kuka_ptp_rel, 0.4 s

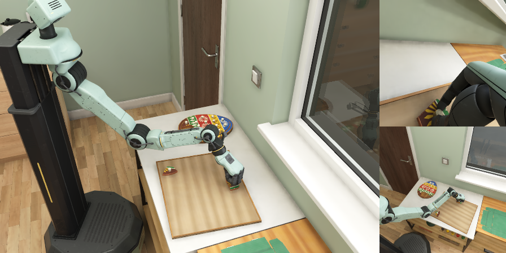R joints 6 38 70 -17 -75 27, 807 -118 789, 0 0 -100, 83 -56 0, 3, tips 20 40 149, 22 71 151, 8 52 90, -13 48 79. Torso joints 530. Base. Camera 762 -1345 2025, -10 79 -60, 99 11 -2

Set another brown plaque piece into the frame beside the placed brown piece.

PTP_REL {A1 0.00, A2 0.46, A3 1.65, A4 0.15, A5 -1.99, A6 -0.62}
GRIP(0.0)
SET_thumb({thumb_x 1.0, thumb_y 6.5, thumb_z -2.8})
SET_index({index_x 0.5, index_y -6.2, index_z -3.5})
SET_middle({middle_x 0.0, middle_y -0.6, middle_z -5.1})
SET_ring({ring_x 0.0, ring_y -0.5, ring_z -3.7})
